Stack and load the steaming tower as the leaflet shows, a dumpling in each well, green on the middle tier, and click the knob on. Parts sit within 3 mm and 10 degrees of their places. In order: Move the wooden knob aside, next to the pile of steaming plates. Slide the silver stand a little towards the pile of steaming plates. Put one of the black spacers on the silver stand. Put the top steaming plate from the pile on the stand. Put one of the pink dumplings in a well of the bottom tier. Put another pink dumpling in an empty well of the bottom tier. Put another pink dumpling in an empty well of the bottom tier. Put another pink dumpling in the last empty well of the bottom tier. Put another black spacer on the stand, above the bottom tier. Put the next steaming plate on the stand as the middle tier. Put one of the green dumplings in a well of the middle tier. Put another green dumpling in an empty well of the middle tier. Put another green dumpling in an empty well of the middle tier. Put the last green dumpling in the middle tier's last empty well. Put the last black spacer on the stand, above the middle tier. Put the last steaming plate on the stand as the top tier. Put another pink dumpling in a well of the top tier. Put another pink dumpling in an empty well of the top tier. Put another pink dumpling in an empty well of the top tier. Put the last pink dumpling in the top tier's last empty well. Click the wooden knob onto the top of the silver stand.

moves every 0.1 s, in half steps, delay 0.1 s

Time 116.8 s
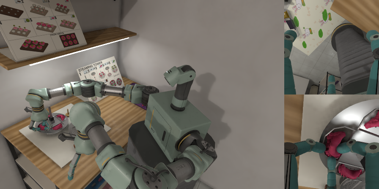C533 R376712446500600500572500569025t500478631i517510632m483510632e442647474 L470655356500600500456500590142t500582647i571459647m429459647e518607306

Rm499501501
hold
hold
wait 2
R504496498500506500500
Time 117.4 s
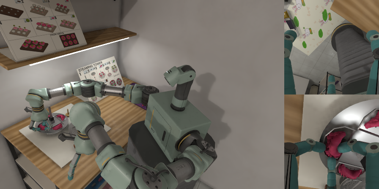C533 R376712446500600500572500569027t500478633i518511632m482511633e442647474 L470655356500600500456500590142t500582647i571459647m429459647e518607306

R504496498500514500500
R504494498500524500500
R504496498500528500500
R504496498500530500500
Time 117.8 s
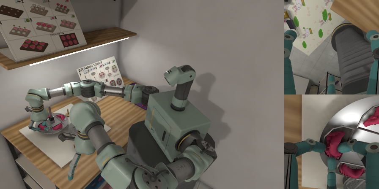C533 R376712446500600500578500563027t500478633i518511632m482511633e442647473 L470655356500600500456500590142t500582647i571459647m429459647e518607306

R504496498500526500500
R504496500501518502500
hold
hold
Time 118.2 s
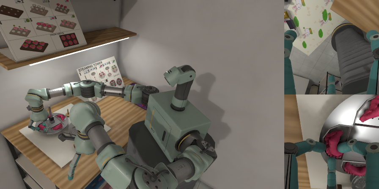C533 R376711445500600500586500552027t500478633i518511632m482511633e442647473 L470655356500600500456500590142t500582647i571459647m429459647e518607306

R506496499500502500500
hold
hold
R505498498500486500500
R506498499500474500500
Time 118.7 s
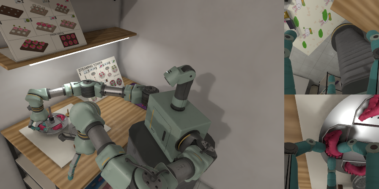C533 R376712445500600500586500551027t500478633i518511632m482511633e442647473 L470655356500600500456500590142t500582647i571459647m429459647e518607306

R506498499500464500500
R507496501500464500500
R506496499500472500500
hold
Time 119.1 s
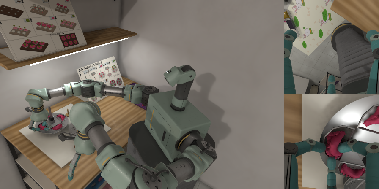C533 R376712445500600500575500566027t500478633i518511632m482511633e442647473 L470655356500600500456500590142t500582647i571459647m429459647e518607306

hold
hold
hold
Rt500503500i498498500m502499500
Rt500502499i498499499m503498498
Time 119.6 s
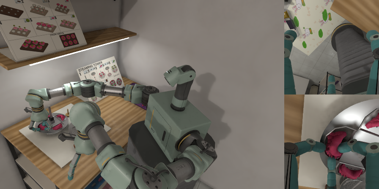C533 R376712445500600500572500569027t500478633i518511632m482511633e442647473 L470655356500600500456500590142t500582647i571459647m429459647e518607306

Rt500502500i498499500m502499500
Rt500501499i498499499m502499499
Rt500501501i499499501m500500501
Rt500501500i498499499m502499499
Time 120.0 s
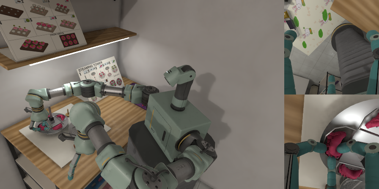C533 R376712445500600500572500569022t500481632i517510632m484509632e442647473 L470655356500600500456500590142t500582647i571459647m429459647e518607306

Ri500500501m500500501
hold
Rm499500500
R504496500500508500500
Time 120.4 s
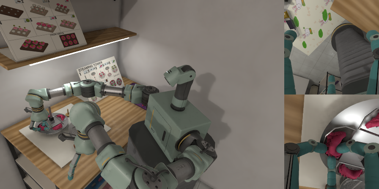C533 R376712445500600500572500569021t500482632i516509633m484509633e442647473 L470655356500600500456500590142t500582647i571459647m429459647e518607306

R504494500500514500500
R504494500500522500500
R504494500501526502500
R504496498501526502500
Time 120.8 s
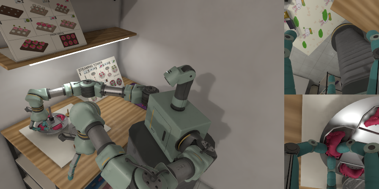C533 R376712445500600500576500564021t500482632i516510633m484509632e442647473 L470655356500600500456500590142t500582647i571459647m429459647e518607306

R504496498500524500500
R504498498500516500500
R504496500
hold
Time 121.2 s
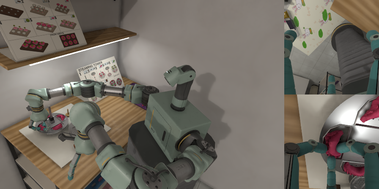C533 R376712445500600500585500553021t500482632i516510633m484509632e442647473 L470655356500600500456500590142t500582647i571459647m429459647e518607306

hold
R504496500
hold
hold
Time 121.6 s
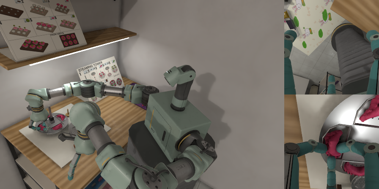C533 R376712445500600500585500552021t500482632i516510633m484509632e442647473 L470655356500600500456500590142t500582647i571459647m429459647e518607306

Rt500491500i507504499m493505500
Rt500487502i510506500m490506501
Rt500489501m491505500
Rt500495500i505503500m495503500
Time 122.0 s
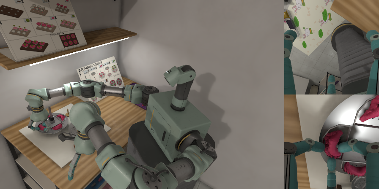C533 R376712445500600500585500552035t500474633i521512633m478512633e442647473 L470655356500600500456500590142t500582647i571459647m429459647e518607306

hold
hold
R506484499
R505464498
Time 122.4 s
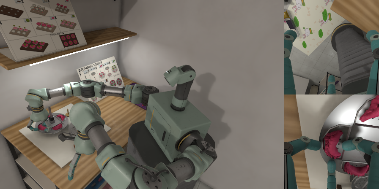C533 R376712445500600500585500552046t500469633i526515633m474515633e442647473 L470655356500600500456500590142t500582647i571459647m429459647e518607306

R513450485508496499500e498480477
R528448465521492497500 Le499496503
R547458457523486498500
R560468469517482503500
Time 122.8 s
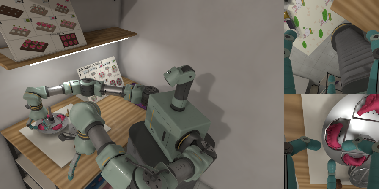C533 R378705443501600506584496554046t500469633i526515633m474515633e441644472 L470655356500600500456500590142t500582647i571459647m429459647e518607306

R569478489506480508500
R572486509497478508500
R566490536487478501500
R556500556482478495500
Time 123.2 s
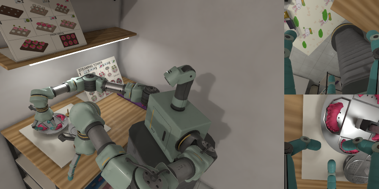C533 R388702441496599510577497564046t500469633i526515633m474515633e443641480 L470655356500600500456500590142t500582647i571459647m429459647e518606306

R537516554483484490500
R520526535
R509522516493496494500
hold
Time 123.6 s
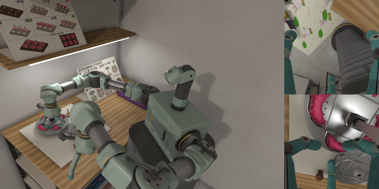C533 R394704448499600501571500570046t500469633i526515633m474515633e447643494 L470654356500600500456500590142t500582647i571459647m429459647e518606306

hold
hold
hold
hold
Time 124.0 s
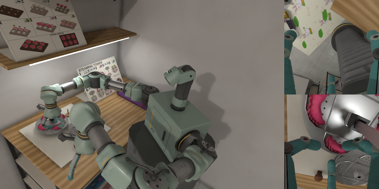C533 R394706448500600500571500571046t500469633i526515633m474515633e448644495 L470655356500600500456500590142t500582647i571459647m429459647e518606306

R504510498e499514494
R504522498e499524492
R504532498
R503530501
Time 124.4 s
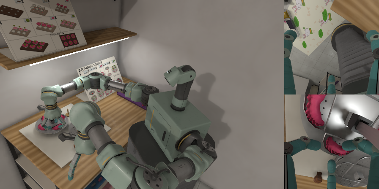C533 R394709448500600500571500570046t500469633i526515633m474515633e448646495 L470655356500600500456500590142t500582647i571459647m429459647e518606306

R503520501
hold
hold
hold
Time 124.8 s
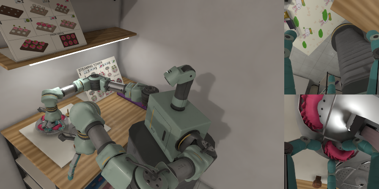C533 R394712449500600500571500570046t500469633i526515633m474515633e448648495 L470655356500600500456500590142t500582647i571459647m429459647e518606306

Rt500503500i496498500m504498500
Rt500511500i490494500m510494500
Rt500507500
Rt500504500i495497500m505497500
Rt500503500i498499500m503499500
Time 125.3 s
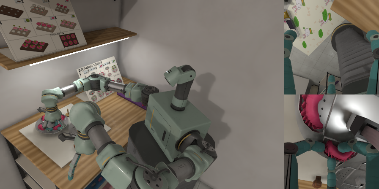C533 R394712449500600500571500571027t500477633i518511633m482510633e448648495 L470655356500600500456500590142t500582647i571459647m429459647e518606306

Ri499499500
Rt500500499m501500500
Rt500501499i496497498m504497498
Rt500501500i499500500m500499500
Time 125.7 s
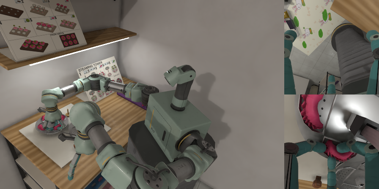C533 R394712449500600500571500571024t500479632i517510633m483510633e448648495 L470655356500600500456500590142t500582647i571459647m429459647e518606306

hold
Ri501501500m499501500
Rt500501500i501501500
hold
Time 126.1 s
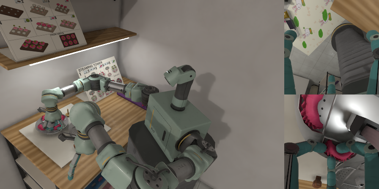C533 R394712449500600500571500570023t500480633i516510633m483509633e448648495 L470655356500600500456500590142t500582647i571459647m429459647e518606306

R504496500
hold
R505496502
R505496502500498500500
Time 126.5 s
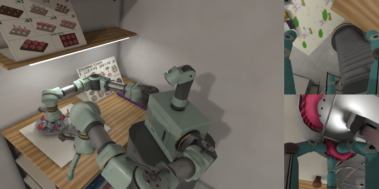C533 R394712449500600500571500571023t500481632i517510633m483510632e448648495 L470655356500600500456500590142t500582647i571459647m429459647e518606306

R506496504
hold
hold
hold
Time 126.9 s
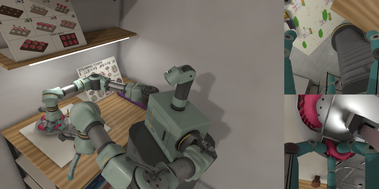C533 R395712449500600500570500571023t500481632i517510633m483510632e448648496 L470655356500600500456500590142t500582647i571459647m429459647e518606306

hold
Rt500491500i507504500m493504500
Rt500488501i510505500m490506500
hold
Rt500496500
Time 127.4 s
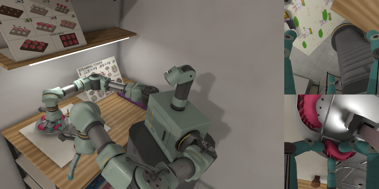C533 R395712449500600500570500571036t500473633i522513633m478513632e448648496 L470655356500600500456500590142t500582647i571459647m429459647e518606306

R502486499
R504470500
R513454501504498500500
R531444501510498498500
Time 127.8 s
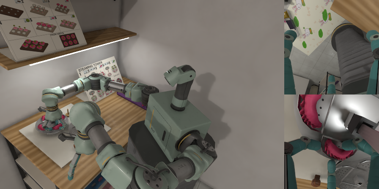C533 R395710449500600500570500571046t500469633i527515633m473515633e448647496 L470655356500600500456500590142t500582647i571459647m429459647e518606306

R561446504517494490500
R594452509528492479500
R617466516537490470500
R627478520541490464500
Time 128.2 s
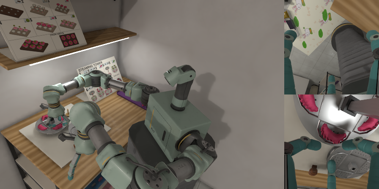C533 R403702450505600508568491573046t500469633i527515633m473515632e448641497 L470655356500600500456500590142t500582647i571459647m429459647e518606306

R622490522536490464500
R606502523528492470500
R582514522519496478500
R555524519
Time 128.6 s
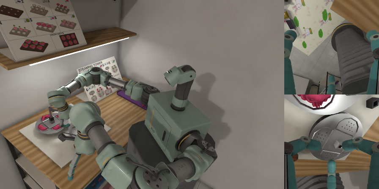C533 R422700454522593528560464572046t500469633i527515633m473515632e448637496 L470655356500600500456500590142t500582647i571459647m429459647e518606306

R533524514
hold
R508504503502500499500
hold
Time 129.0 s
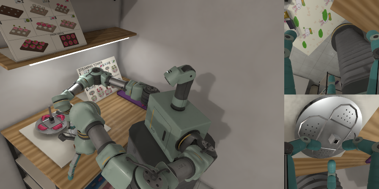C533 R429704457526591532558458570046t500469633i527515633m473515632e449639498 L470655356500600500456500590142t500582647i571459647m429459647e518606306

hold
hold
Rt500513502i493497503m506496503
Rt500509506
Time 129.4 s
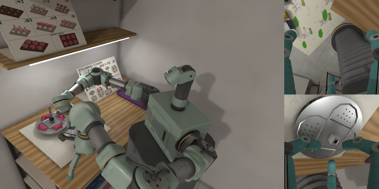C533 R429704457527591533557458570045t500470633i527515633m473515633e449639498 L470655356500600500456500590142t500582647i571459647m429459647e518606306

Rt500510505i493497503m506496503
Rt500512502i494497503m506497503
Rt500514499i497498503m504498503
Rt500515497i500499503m501500503
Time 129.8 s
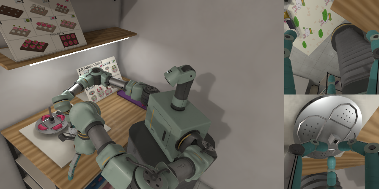C533 R429704457527591533557458570023t500486638i519511638m481511637e449639498 L470655356500600500456500590142t500582647i571459647m429459647e518606306

Rt500510499i503501504m498501504
Ri503502504m497502504
Rt500501502i503502504m497502504
Ri504502504m496502504
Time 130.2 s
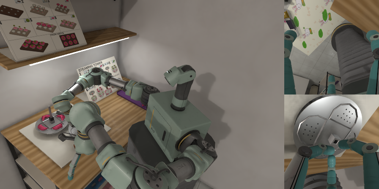C533 R429704457527591533557458570018t500498637i521512642m479512642e449639498 L470655356500600500456500590142t500582647i571459647m429459647e518606306

Rt500498503i504502504m496502504
Rt500496505
Rt500495506
Rt500494506
R503508503
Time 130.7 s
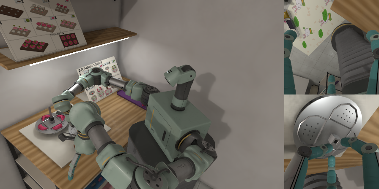C533 R429704457527591533557458570028t500493644i526515647m474515647e449639498 L470655356500600500456500590142t500582647i571459647m429459647e518606306

R506524508500498500500
R509538516
R512542517
R511534515
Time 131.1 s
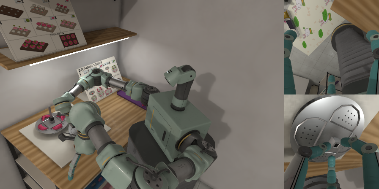C533 R430708458527590533557457571031t500490647i526515647m474515647e449640499 L470655356500600500456500590142t500582647i571459647m429459647e518606306

hold
R505506502
hold
hold
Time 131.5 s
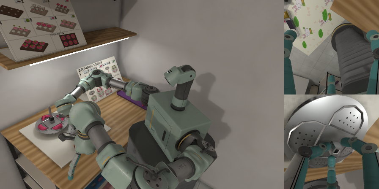C533 R431712460527591533557458571031t500490647i526515647m474515647e450643500 L470655356500600500456500590142t500582647i571459647m429459647e518606306

Ri491495500m509495500
hold
Ri490495500m509495500
Ri489494498m510494498
Ri489493497m511494497
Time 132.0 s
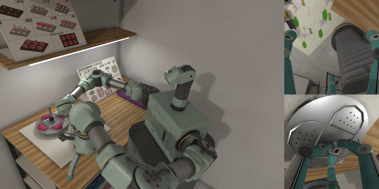C533 R431712460527591533557458571019t500490647i518510647m482510647e450643500 L470655356500600500456500590142t500582647i571459647m429459647e518606306

Ri488493495m512494496
Ri488495495
Rm511497496
Rt500501499
Ri489497496
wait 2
R502480499
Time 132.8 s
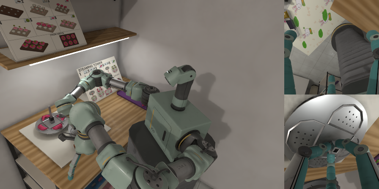C533 R431712460527590533557457570015t500490646i517507648m483508648e450643500 L470655356500600500456500590142t500582647i571459647m429459647e518606306

R500456500500496500500
R496420502500486500500
R494390505500472500500
R483374506500452500500
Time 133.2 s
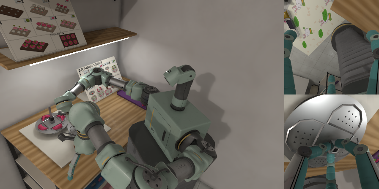C533 R430705460525591534554458573015t500490646i517507648m483507648e450640500 L469655356500600500456500590142t500582647i571459647m429459647e518606306

R472372506500438500500
R461384506500428500500
R452398506500424500500
R447412504502420499500
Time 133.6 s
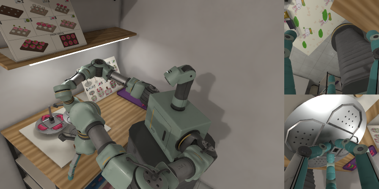C533 R425685462512591540526458587015t500490646i517507648m483507648e451625500 L470655356500600500456500590142t500582647i571459647m429459647e518606306

R442422502503420501500
R438432499501420502500
R434440499501420502500e508472499
R429452497500420500500
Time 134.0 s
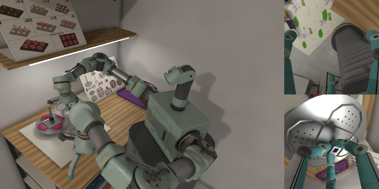C533 R414673462493591541485458590015t500490646i517507648m483507648e454614499 L470655356500600500456500590142t500582647i571459647m429459647e518606306

R425462494500420500500
R420472492500424500500
R416482489501426502500
R417494487501434502500
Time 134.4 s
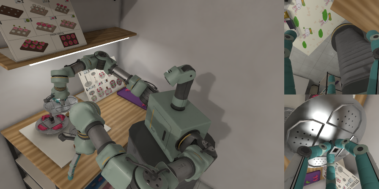C533 R400668461476591534448459575015t500490646i517507648m483507648e455612500 L470655356500600500456500590142t500582647i571459647m429459647e518606306

R424506486501444502500
R440516489501462502500
R462524493501476502500
R482518495
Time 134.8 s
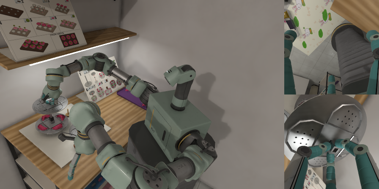C533 R388670460467591526428458556015t500490646i517506648m483507648e453614498 L470655356500600500456500590142t500582647i571459647m429459647e518606306

hold
hold
R504496498
hold
hold
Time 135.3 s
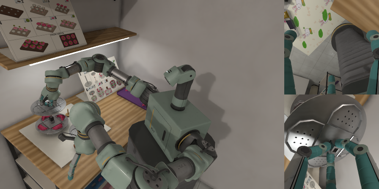C533 R386672459466591525427458553015t500490646i517506648m483507648e453616498 L470655356500600500456500590142t500582647i571459647m429459647e518606306

R503496501
R501494502499500503500
R502498504
R503502501
R503506501
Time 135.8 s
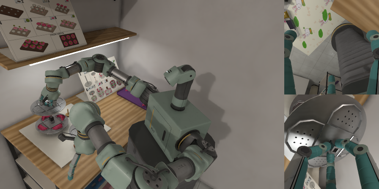C533 R385672460465590525427457554015t500490646i517506648m483507648e453616499 L470655356500600500456500590142t500582647i571459647m429459647e518606306

R504508498
R504510498
R504510498
R504508500
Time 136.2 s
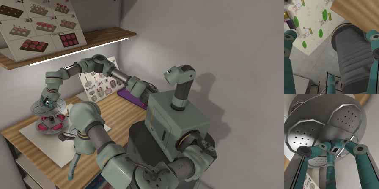C533 R385675460465590525427457554015t500490646i517506648m483507648e452618499 L470655356500600500456500590142t500582647i571459647m429459647e518606306

hold
hold
hold
R504494498
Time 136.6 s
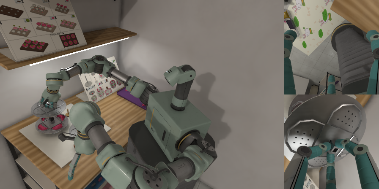C533 R385676460465590525427457554015t500490646i517506648m483507648e452618499 L470655356500600500456500590142t500582647i571459647m429459647e518606306

hold
R504496498
R504510498
R504528498
R504552498
